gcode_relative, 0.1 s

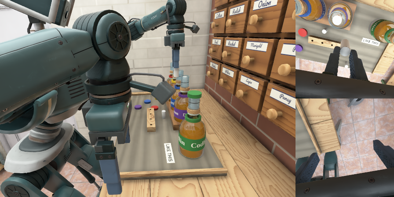R 310 -318 234, 0 0 -100, 0 -100 0, 110. L 482 115 320, 1 0 -100, 2 -100 0, 20. Base. Camera 371 -546 443, -2 93 -38, 100 0 -5

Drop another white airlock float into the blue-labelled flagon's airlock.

T2 G91 G1 X6.1 Y20.1 Z7.1 A0.0 B0.0 C0.0 S18.3
